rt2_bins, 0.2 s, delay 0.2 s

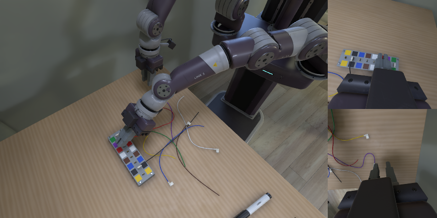R 489 -255 870, 14 -2 -99, -10 -100 0, 22. L 725 -142 862, 74 -14 -66, -19 -98 0, 4. Camera 811 126 1423, -40 -37 -84, -67 74 -1

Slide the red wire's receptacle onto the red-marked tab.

0 128 128 128 128 128 128 196 127 127 125 127 127 130 255
